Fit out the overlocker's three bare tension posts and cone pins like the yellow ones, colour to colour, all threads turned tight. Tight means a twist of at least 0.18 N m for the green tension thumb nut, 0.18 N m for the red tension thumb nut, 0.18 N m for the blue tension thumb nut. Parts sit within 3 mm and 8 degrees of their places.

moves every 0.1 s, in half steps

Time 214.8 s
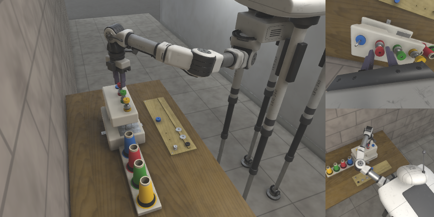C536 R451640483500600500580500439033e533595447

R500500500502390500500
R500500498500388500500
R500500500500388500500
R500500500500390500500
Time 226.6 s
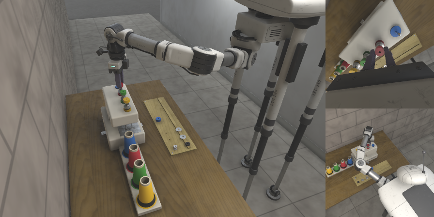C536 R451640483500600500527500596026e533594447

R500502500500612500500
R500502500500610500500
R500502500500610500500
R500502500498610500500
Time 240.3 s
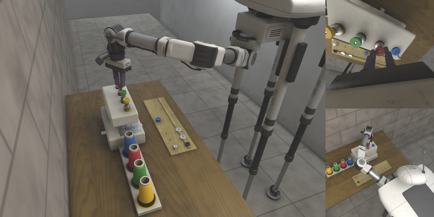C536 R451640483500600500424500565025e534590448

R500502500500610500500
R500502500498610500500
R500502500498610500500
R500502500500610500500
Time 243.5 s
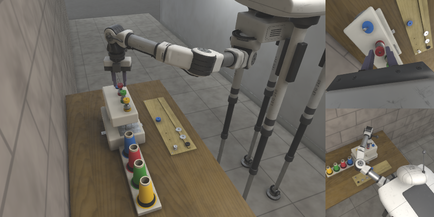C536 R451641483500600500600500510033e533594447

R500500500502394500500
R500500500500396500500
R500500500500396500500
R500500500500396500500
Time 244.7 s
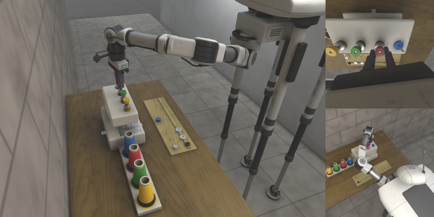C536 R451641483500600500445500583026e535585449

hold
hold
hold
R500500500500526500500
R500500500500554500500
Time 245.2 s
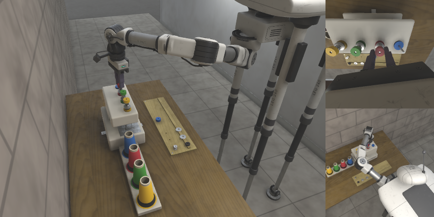C536 R451641483500600500450500587026e535586449

R500500500500580500500
R500500500500596500500
R500500500500604500500
R500500500500488500500
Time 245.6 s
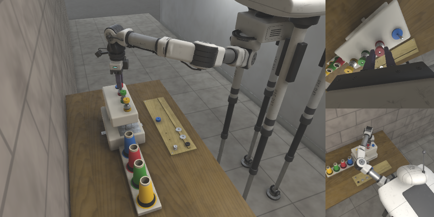C536 R451641483500600500514500599025e534589448

hold
hold
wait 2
R500500500500500500490
R500500500500504500490
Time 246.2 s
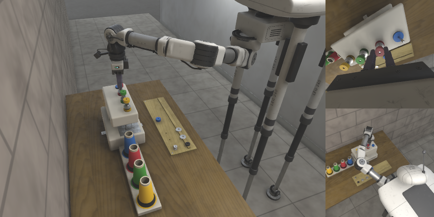C536 R451641483500600500490500599024e534588448

R500500500500506500490
R500500500500506500500
hold
hold
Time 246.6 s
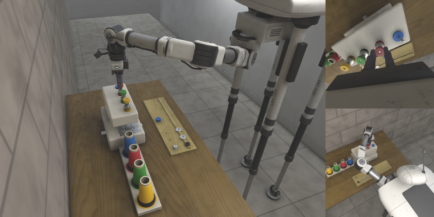C536 R451641483500600500492500600024e534588448

hold
hold
hold
R500500500500502500511
hold
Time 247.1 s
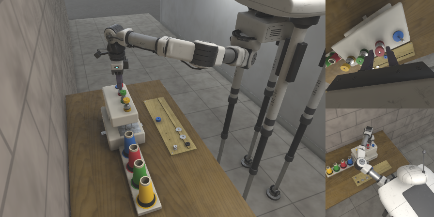C536 R451641483500600500493500600035e534588448

hold
hold
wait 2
R505482497500504500500
R515466493500508500500
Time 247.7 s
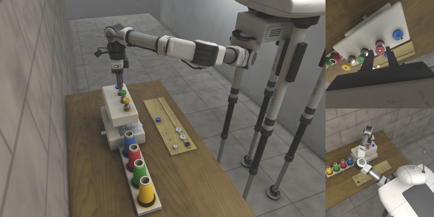C536 R452638482500600500495500600035e535587448

R535472482500518500500
R555488472500526500500
R562498466500530500500
R561500469500530500500
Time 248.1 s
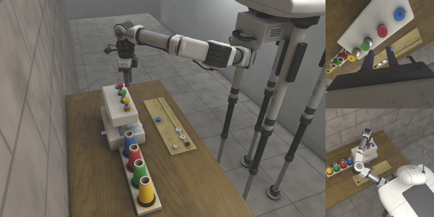C536 R463635476499600500514500599035e544585441

R550506475500524498500
R541512479500520498500
R548532473500524500500
R562550466500530500500
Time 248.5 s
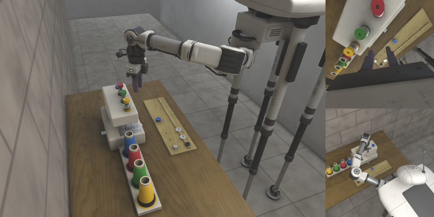C536 R474640471499600500532500595035e554587434

R572562462500534500500
R574566462500536498500
R576568461500538498500
R577568459500538500500
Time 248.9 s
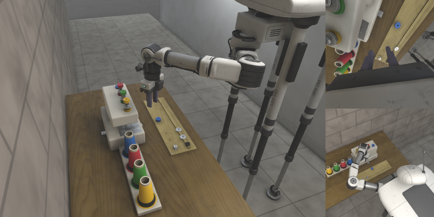C536 R490655462500600500557500582035e570595426

R577568459500536500500
R575568459500536498500
R575568459500536498500
R575568459500538500500
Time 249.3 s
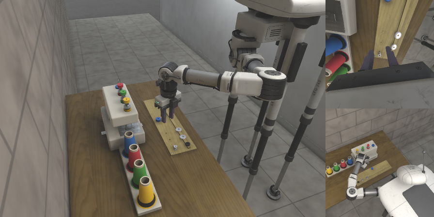C536 R507669454500600500577500564035e588604421

R577568459500538498500
R576566461500536498500
R570562465500534500500
R561554469500530500500
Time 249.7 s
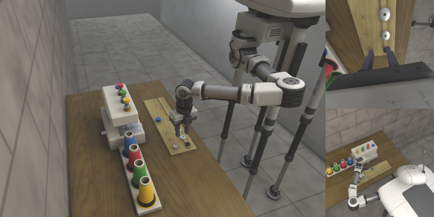C536 R522683446500600500591500541035e607611421

R544540476500522498500
R527524484500514498500
R513510493
R505504497
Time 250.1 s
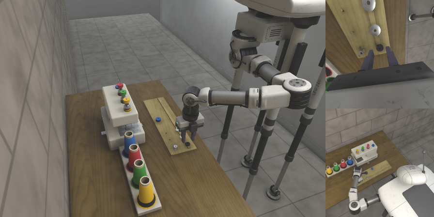C536 R528688443500600500594500533035e614614422

hold
hold
hold
R498512500
R500526500
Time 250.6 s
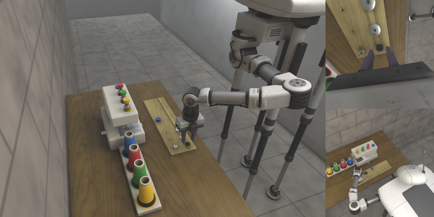C536 R528689443501600500594499533035e614614422

R500528500
R500520500
hold
R500502502
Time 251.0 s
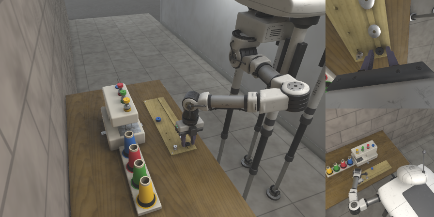C536 R528693443501600500594499533035e613616422

R500500500500502502465e502506502
R500500500e502506502
R500500500500500500500e498504500
Re500502500
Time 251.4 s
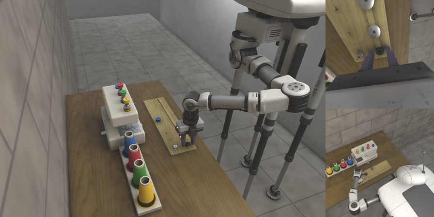C536 R528693443500600500595500532035e614617422

hold
hold
hold
hold
R493480504
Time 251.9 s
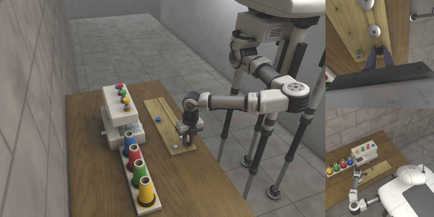C536 R528693443500600500595500533021e614617422

R484458512
R461446527
R439444542
R428442548
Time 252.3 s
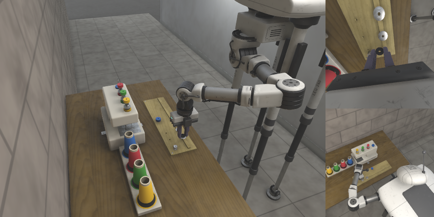C536 R520683448500600500594500533021e605612421

R427442550
R427442550
R427442550
R427440550
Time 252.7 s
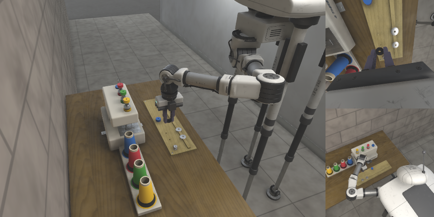C536 R504670459500600500594500533021e585606421

R427440550
R427442550
R427442548
R427442548
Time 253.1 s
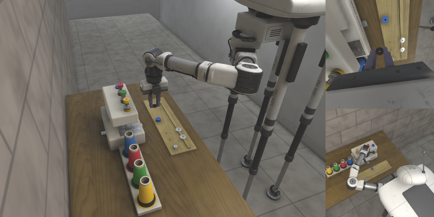C536 R488657470501600500595499533021e567600426

R427440550
R427442550
R427442548
R430444546
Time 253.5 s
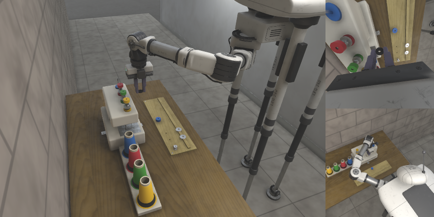C536 R472645480501600500594499533021e549593435

R436448544
R448462536
R461476527
R461488527
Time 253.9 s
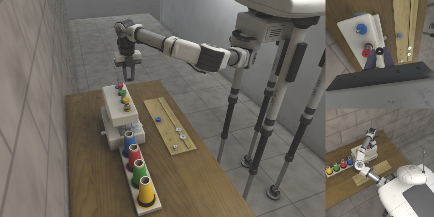C536 R461636488500600500595500533021e538589444

R451496531
R443502539
R441506539
R457512530
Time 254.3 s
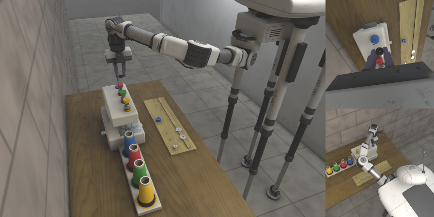C536 R449636496501600500595499533021e528590454

R477516515
R491512506
hold
R500500500
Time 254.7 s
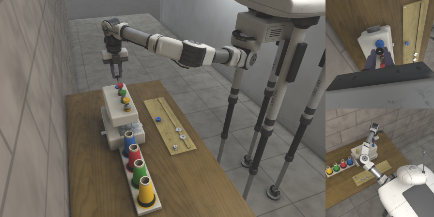C536 R446638498500600500595500533021e525591457

hold
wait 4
R500502498
R500506498
R500508500
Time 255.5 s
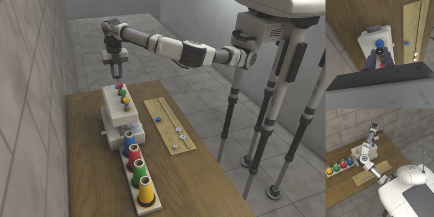C536 R446639498500600500595500533021e525592456

R500510500
R500510500
R500512500
R500510500
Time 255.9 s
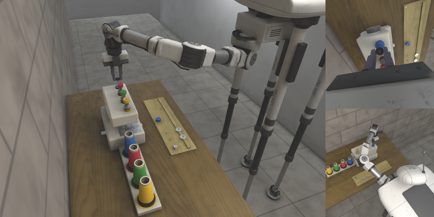C536 R446641498500600500595500533021e525593456

R500510500
R500510500
R500512500
R500512500
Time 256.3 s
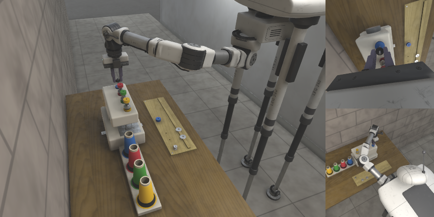C536 R446644498500600500594500533021e525594456

R500510500
R500510500
R500512500
R500512500
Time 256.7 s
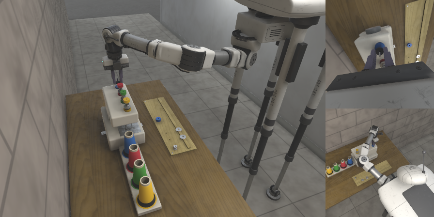C536 R446646498500600500595500533021e525595455

R500510500
R500510500
R500510500
R500510500
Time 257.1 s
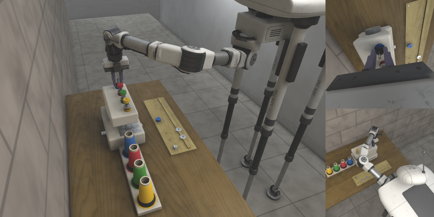C536 R446648498500600500595500533021e525596455

R500510500
R500510500
R500508500
hold
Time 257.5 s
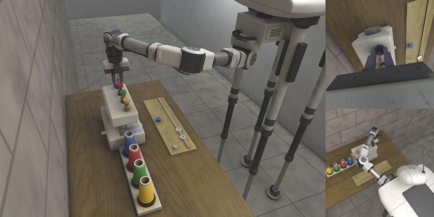C536 R446650498500600500595500533021e525597455

hold
hold
R500500500500500500510
hold
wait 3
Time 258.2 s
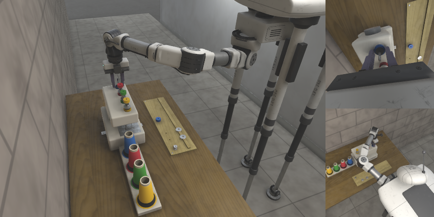C536 R446650498500600500595500533031e525597455

hold
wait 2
R500478500
R502454500
R508436498
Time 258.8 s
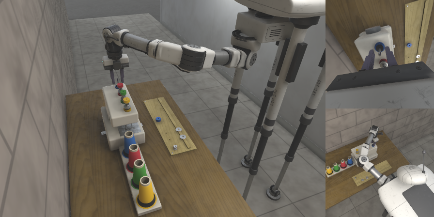C536 R446644498500600500595500533031e525595455

R517436494500500500507
R537456484
R556480476
R566494472
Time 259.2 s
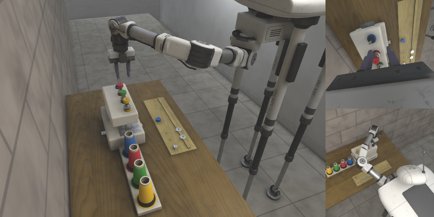C536 R456636494500600500594500533038e531589450

R564500474
R551502481
R539508483
R543526483
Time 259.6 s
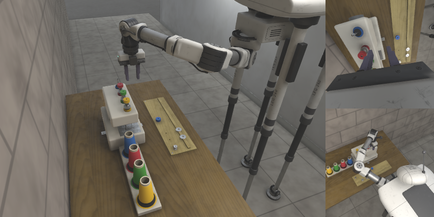C536 R466637490500600500595500533038e541589442

R553546479e543526460
R564560474
R569566471
R571570470
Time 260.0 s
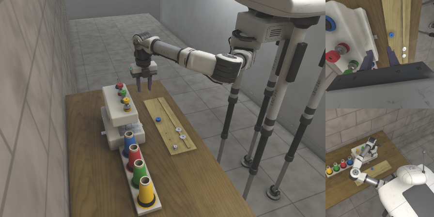C536 R480650484500600500594500533038e552595433

R571570470
R571570470
R573570470
R571570470
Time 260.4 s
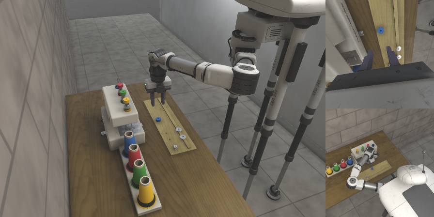C536 R496665478500600500595500533038e567602425

R571570470
R573570468
R571570470
R564562474
